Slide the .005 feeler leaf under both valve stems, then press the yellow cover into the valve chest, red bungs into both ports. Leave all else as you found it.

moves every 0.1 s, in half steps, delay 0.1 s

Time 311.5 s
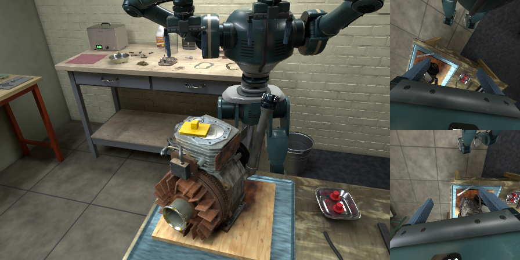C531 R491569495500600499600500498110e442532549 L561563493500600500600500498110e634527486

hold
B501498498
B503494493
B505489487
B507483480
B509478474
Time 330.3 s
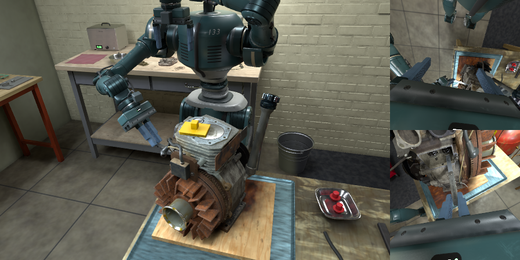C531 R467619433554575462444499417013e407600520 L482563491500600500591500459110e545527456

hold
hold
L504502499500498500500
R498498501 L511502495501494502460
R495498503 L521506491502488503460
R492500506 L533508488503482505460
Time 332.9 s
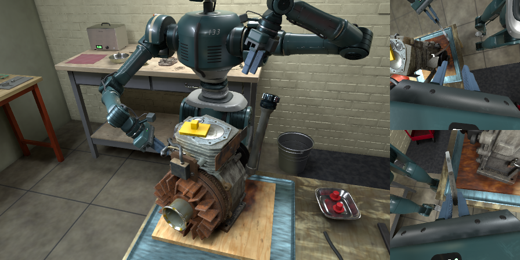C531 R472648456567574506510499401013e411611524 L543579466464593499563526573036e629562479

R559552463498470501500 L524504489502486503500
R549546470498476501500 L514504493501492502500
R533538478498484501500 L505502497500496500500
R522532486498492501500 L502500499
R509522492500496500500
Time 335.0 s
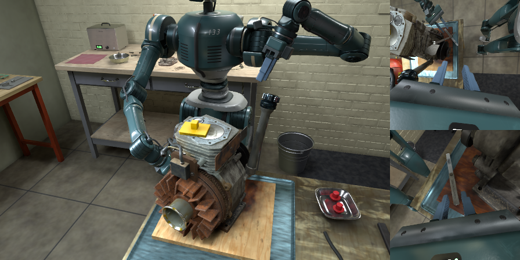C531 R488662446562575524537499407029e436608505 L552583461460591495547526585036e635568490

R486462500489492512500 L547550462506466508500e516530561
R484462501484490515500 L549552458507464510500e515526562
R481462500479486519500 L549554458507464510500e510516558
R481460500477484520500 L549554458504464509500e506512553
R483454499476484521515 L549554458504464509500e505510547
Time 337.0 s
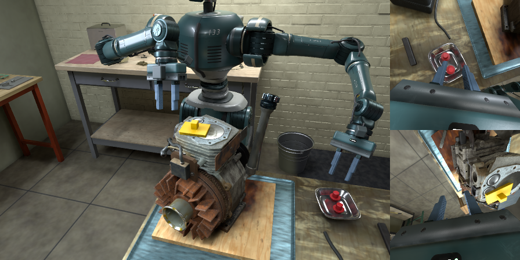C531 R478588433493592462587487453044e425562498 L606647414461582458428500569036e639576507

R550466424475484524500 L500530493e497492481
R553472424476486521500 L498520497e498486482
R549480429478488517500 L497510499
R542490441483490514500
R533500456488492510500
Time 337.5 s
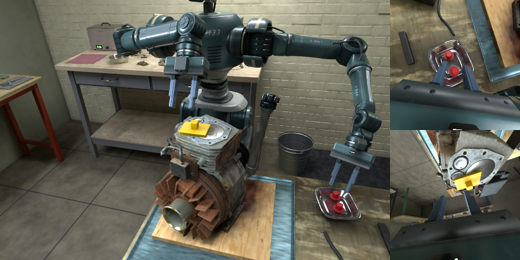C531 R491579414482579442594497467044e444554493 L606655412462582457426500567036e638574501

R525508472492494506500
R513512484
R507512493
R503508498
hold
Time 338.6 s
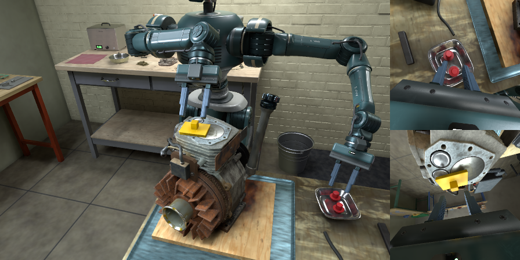C531 R497582406481575436596500471044e452555491 L606655413462582457426500567036e638574501

R502524499 L501522504
R500522500 L499522503
R500516500 L498520501e496494483
R500510500 L500518500e496492483
L500514500e497496488
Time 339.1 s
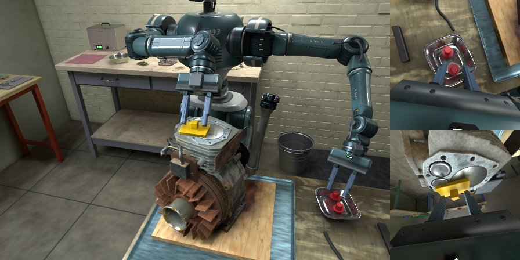C531 R497587406481574436596500471044e452558491 L606661414462582457426500567036e638573498

L499508498e497498492
Le499496496
hold
hold
R500500500500500500460 L500500500500500500464
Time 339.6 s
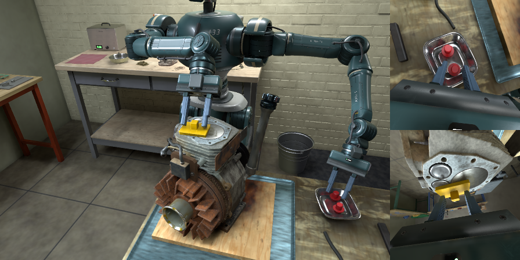C531 R497588406481575436596500471044e452558491 L606663414462582457426501567036e637572496

R500500500500500500460
R500500500500500500460
hold
hold
hold
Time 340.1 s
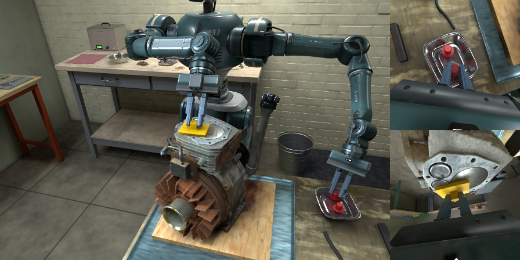C531 R497588406481575436596500471018e452558491 L606663414462582457426501567016e637572496

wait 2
R500496500 L500494500
R501490502 L500486500
R498482508501502497500 L497474499
R493478519502504496500 L493462497
R483474535503508491500 L482450488499502498500
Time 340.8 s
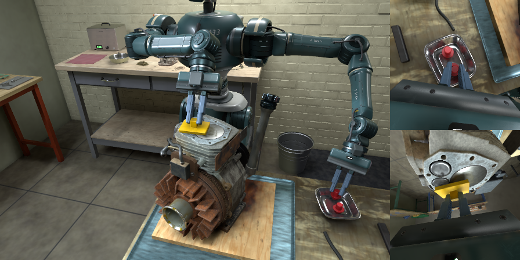C531 R497586407481575436596499471017e452557491 L606660414462582457426501567016e638572498

R477474552504512485500 L471440478499502496500
R468480571508518480500 L457434468499502496500
R462486588511522476500 L447434460500502493500
R459492594511524473500e424518519 L440432453499504491500
R459494594511524473500 L434432450497504492500
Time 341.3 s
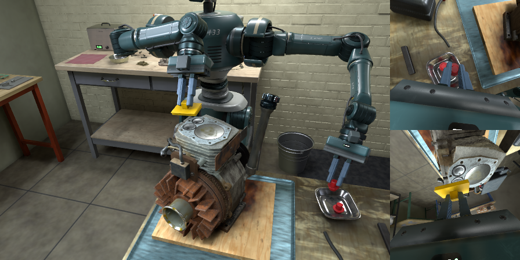C531 R490580423485580442590487458017e437555494 L597644407464583458427504568016e637569497

R463500582511524473500 L433434449497502492500
R468508567513524472500e446500526 L433434449499502491500
R475518545513524472500 L434432448499504491500
R482524527511524473500 L434432448497504492500
R489532509511524473500 L433434449497504492500
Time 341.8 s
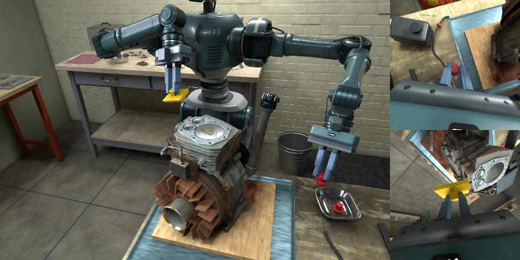C531 R481581442495588452573470438017e421559501 L579625393470585457430511571016e631569482

R493536497511524473500 L434434450499504491500
R494538492510524472500 L434434455498504489500
R493540493510524472500 L430436463497504488500
R493538493510524472500 L428440478496506483500e448474450
R494538492510522472500 L426446496497508481500e447466456
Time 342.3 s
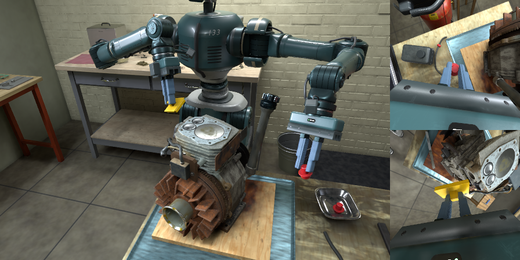C531 R479591442509591461548461421017e416569503 L561607380476587457434518573016e618565465

R494538492510522475500 L425450516495510477500
R494538492510524475500 L421452533494512473500
R494534492508524473500 L419454541493512468500
R494536492510524472500 L419458544495512467500
R494534492510524472500 L419458544496512469500
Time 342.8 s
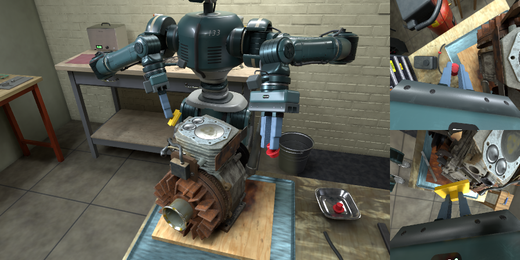C531 R477601440524591465519460410017e412580506 L540594385493588454448536577016e603557455

R496532491508522473500 L425460542495512470500e427452476
R496526491510522475500 L436466537495510474500e438454486
R499522491511524473500 L451472530497508481500
R499518491510524472500 L467482519498506487500
R500516493508524473500 L481488510500504493500
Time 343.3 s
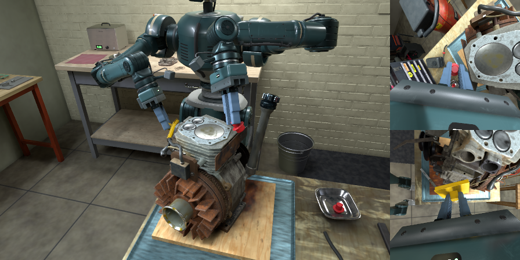C531 R476609438540585466488468406017e410590511 L521583396511586449467551579016e585546449

R502512492510524475500 L491494504501502497500
R503510491510522475500 L497498502
R502512492510522472500
R500512493510524472500
R502512492510522475500
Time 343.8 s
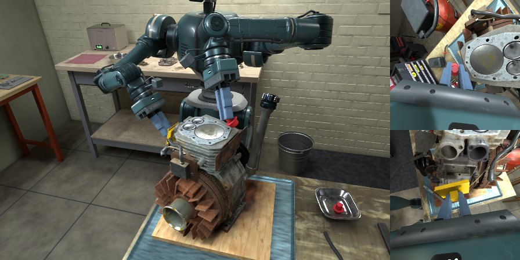C531 R476613435553576463462483409017e410598515 L518582397513585449470552580016e582544449

R505510489507520478500
R508508487505516482500
R513504487504512485500
R514502488503508491500
R514502488
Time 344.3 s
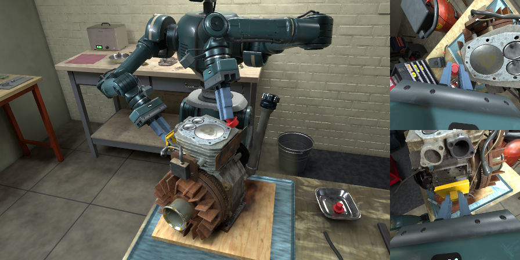C531 R478615432561568459445498417017e411604518 L518582397513585449470552580016e582544449

R512502492
R507500496500500500500
hold
hold
R502500499
R505500497
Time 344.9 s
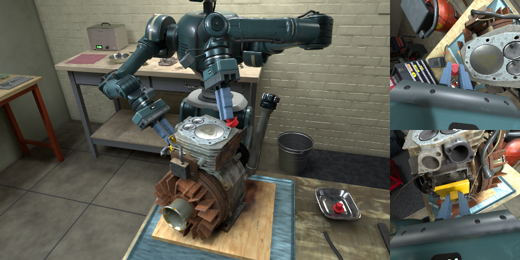C531 R480616430561567458443500418017e413604516 L518582397513585449470552580016e582544449

R508500494501502502500
R509502492
R511502491501500502500
R512502490501500502500
R513500491
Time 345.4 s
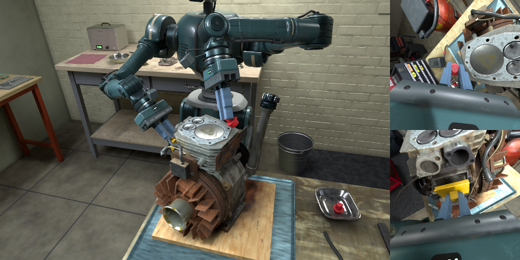C531 R482616429560568458443500418017e415603514 L518582397513585449470552580016e582544449

R513500491
R515500490500502500500
R515500490
R517500489
R517500486
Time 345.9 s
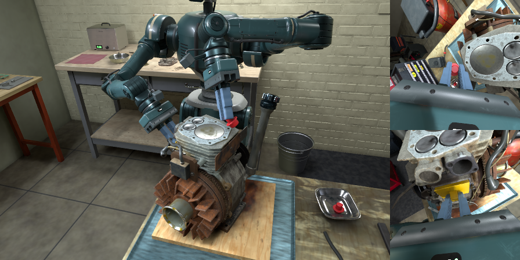C531 R486616426560568458442500418017e418603511 L518582397513585449470552580016e582544449

R520500487
R527500482
R530500480 L504504495500500500500
R533502478
hold
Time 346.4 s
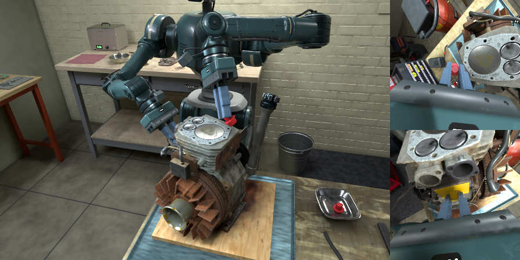C531 R487616425560569458442500418017e419602510 L517581398513585449471553580016e582544449

hold
R535502477
hold
hold
R530502480
R525502483
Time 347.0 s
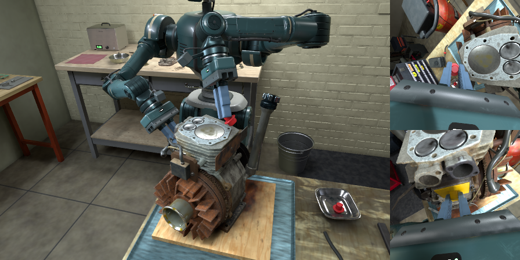C531 R487616425559569459442500418017e420602510 L517581398513585448471553580016e582544449

R515500490
R507500496
R502500499
R499500503
hold
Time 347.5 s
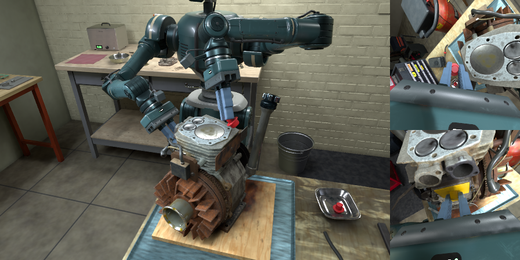C531 R487616425560569458442500418017e418602510 L519582397513585449470552580016e582544449

R498500501
hold
hold
R497500502500500500521
hold
hold
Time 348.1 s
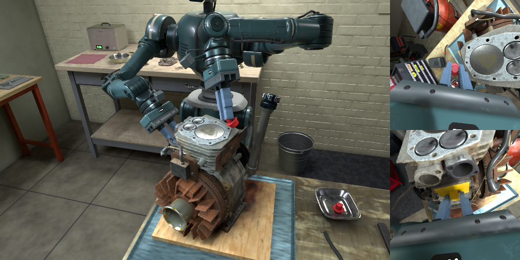C531 R487616426559569459443500418027e418602511 L518582397513585449471552580016e582544449

hold
R498502501 L500500500
R495502503 L493498504501502497500
R489504509 L486496512498502494500
R481512518e487516520 L476492521498504489500
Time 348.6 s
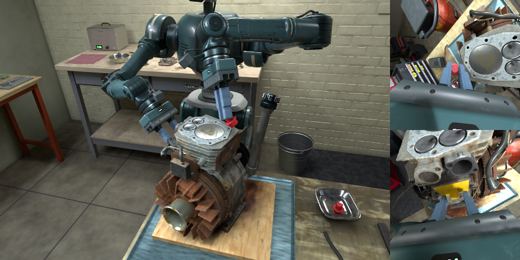C531 R486616426560569458442500418038e418602511 L517582398513585449472553580016e582544449

R473522528 L463490531497506485500
R470536541 L448490541496508479500
R472550552 L438492551495510474500e422462506
R475566560 L431498555495512470500e411454514
R477574563 L430508554495514470500e401452525
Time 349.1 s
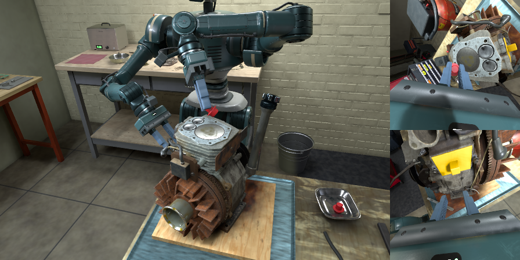C531 R479626436559569458442500418038e411608521 L505579409525579444488560579016e568538449

R479578566 L430522551496514469500e395456533
R482576567 L433530547493512468500e394478532
R482576567 L435540543493512468500e394494532
R483576564500500500500 L439546538495514467500e396504535
R483568557 L445544529493514468500e407518533
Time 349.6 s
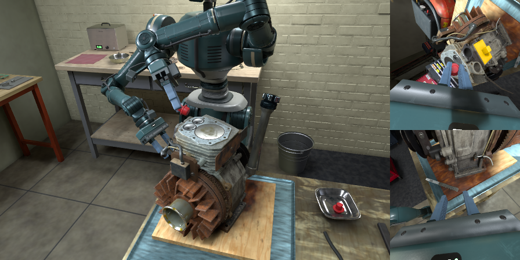C531 R473647454559569458442500418038e405617541 L487587421540566436517564575016e540530457

R486558548 L451546523495514470500
R490538533 L463542513496512472500
R494522521 L474536508495510474500
R498510508 L486528500497508481500
L497522495498506487500
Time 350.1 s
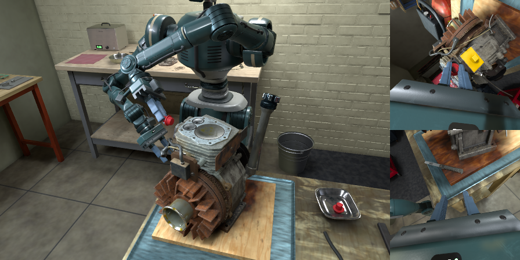C531 R470658464559569458442500418038e402620554 L476598426548550428542559569016e519538464

L504514492499504491500
R500500500 L509506492
L508502494
L507500496
hold
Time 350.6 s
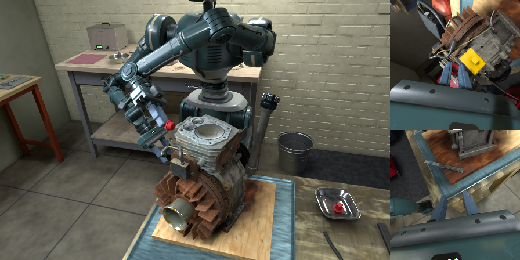C531 R471658464559569458442500418038e403620554 L477600424549547427546557568016e517540464

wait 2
L502500499
L503500498
L506502494
L509504492
L513504491
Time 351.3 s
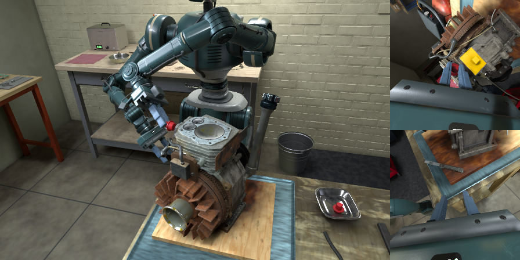C531 R471658464559569458442500418038e403620554 L478600423549547427546557568016e518540464

L513502491
L512502490
L512502490499502498500
L515500490
L515500490500500500500
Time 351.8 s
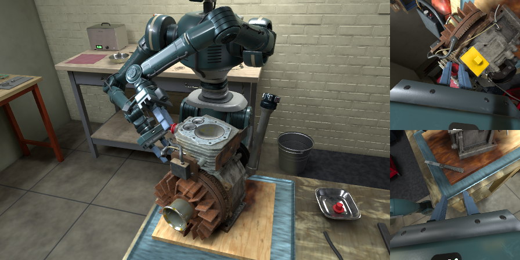C531 R471658464559569458442500418038e403620554 L482601421549547426547557567016e521539462

L517500489
L520500487
L527500482
L532500476
L536500474
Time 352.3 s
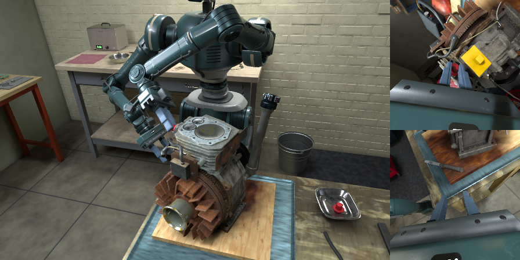C531 R470658465560568458442500418038e402620554 L483601420547548426548557567016e524538460

L537500473
L539500472
hold
hold
R505500497
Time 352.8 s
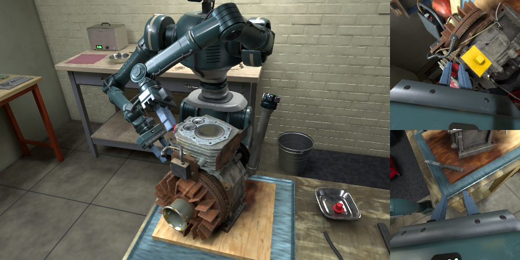C531 R470658465560568458442500418038e402620554 L483601420546549426548557567016e525537460

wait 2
L534500475
L527500480
L518500488
L508500494
L502500499
L498500501
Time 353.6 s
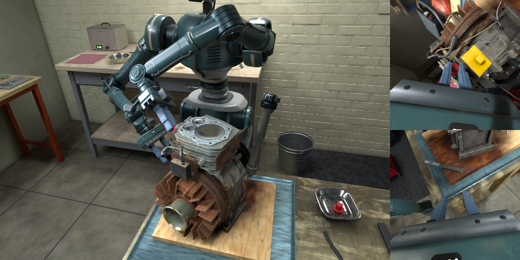C531 R470659464560568458442500418038e403620554 L483601420548548426547557567016e523538461

L499500503
hold
L498500504
hold
L497500502499498498517
hold
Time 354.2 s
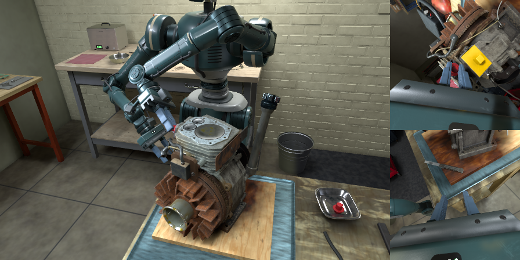C531 R471658464559569458442500418038e403620554 L483601420548547426547557567016e523539461

hold
hold
L499500503
L496498505
L493496507
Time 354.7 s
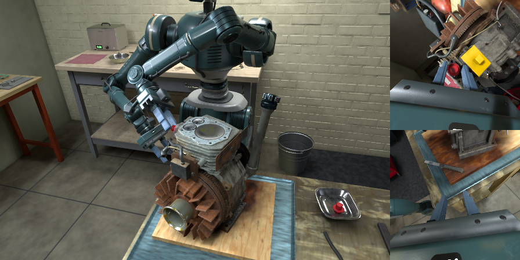C531 R471658464559569458442500418038e403620554 L483601420549547426547557567033e522539461

L489492512499500503500
L488484518501500504503
L493472522501496509500
L502460518503494515500
L520448508505492523500
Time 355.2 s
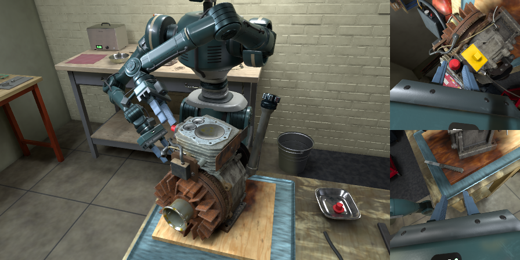C531 R470658464559569458442500418038e403620554 L480597425548550428543559569036e521537463

L538440499506490527500
L552444485508488531500
L562454471507488532500
L571466455507486532500
L575474446507486532500
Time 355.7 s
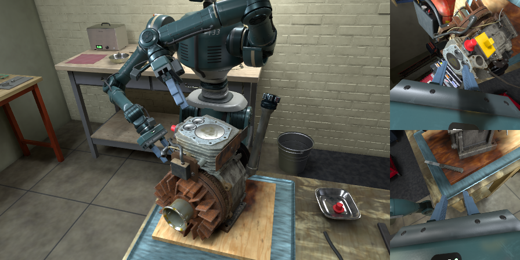C531 R471658464560569458442500418038e403620554 L493583421539566435519563575036e541526458

L577480439507488532500e611496487
L581484437507488532500
L582486436508488531500
L580488435508488531500
L578494436505488530500
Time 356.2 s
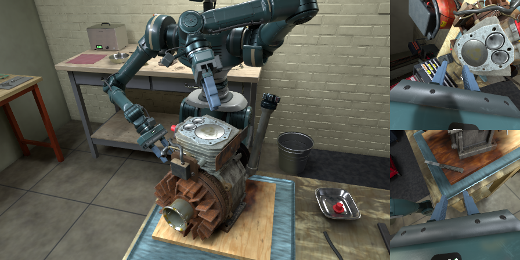C531 R471658464559569458442500418038e403620554 L515578404524580445491559581036e571527454

L577506439505488530500
L576520440507488532500
L571532441507488532500e568540508
L570544442507488532500e560542508
L567554446505488530500
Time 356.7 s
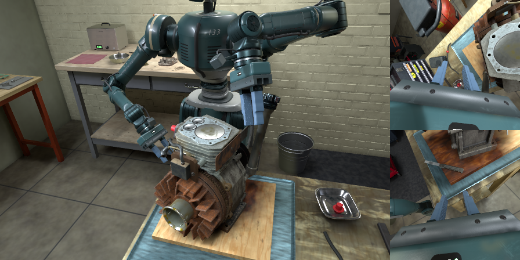C531 R471659464559569458442500418038e403620554 L535583387505588452465547581036e593537455

L568558450505488530500
L568558455505490530500
L569558466506490527500
L569562485505490523500
L568562505503492519500
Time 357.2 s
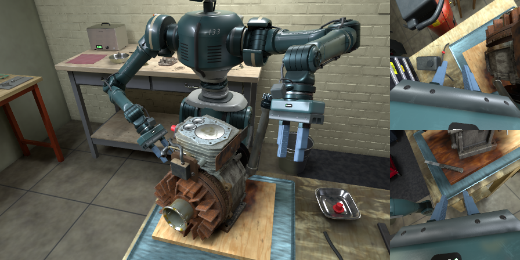C531 R471658464559569458442500418038e403620554 L553599376486589457446530579036e607550458

L572564522502494518500
L573566534504494517500
L573566541503494515500
L569566543503496515500
L572566544504496514500
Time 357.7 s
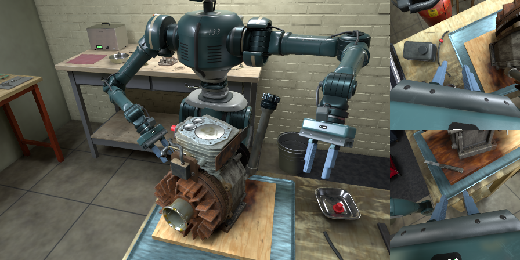C531 R471658464560569458442500418038e403620554 L573616384474587458438518576036e623562470

L572566544504494514500
L572566544502494513500
L572568544502494513500
L571568542504496514500
L562566536503496512500e512518536
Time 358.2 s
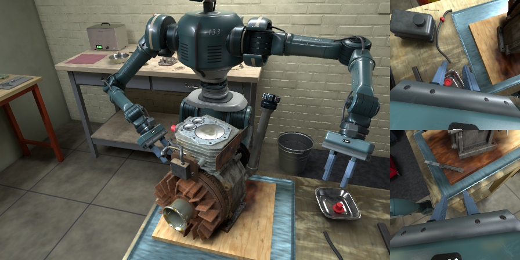C531 R471658464559569458442500418038e403620554 L593635396465584459432507573036e633570486

L551564531502496511500e510512522
L538558521503496508500
L526556514502498506500
L511546505
L504538499
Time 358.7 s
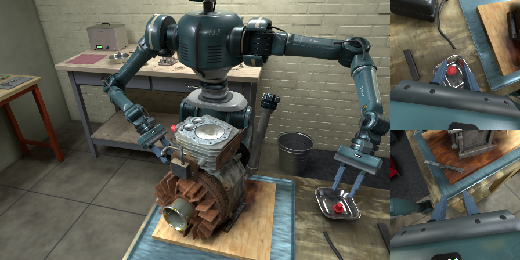C531 R471658464559569458442500418038e403620554 L604651402459582459430500571036e635572491

L499524498
L499516498
hold
hold
hold
